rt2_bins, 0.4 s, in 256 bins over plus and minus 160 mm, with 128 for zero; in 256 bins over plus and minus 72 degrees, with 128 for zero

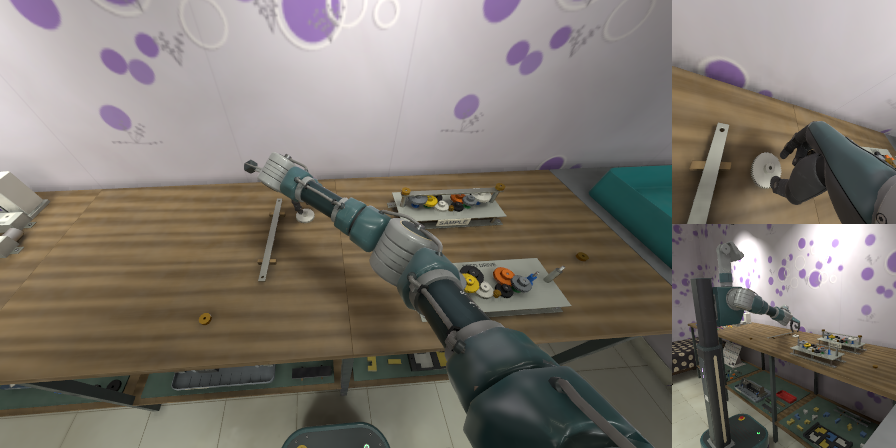R 694 50 54, 0 1 -100, 86 -51 -1, 16, tips 14 25 125, 15 68 126, 6 43 75, -10 40 66, -21 39 59. Base. Camera 134 -7 589, 66 -5 -75, -7 -100 0

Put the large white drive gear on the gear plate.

0 128 128 121 128 128 128 213 129 129 128 128 128 128 128 128 128 128 128 128 128 128 128 128 128 128
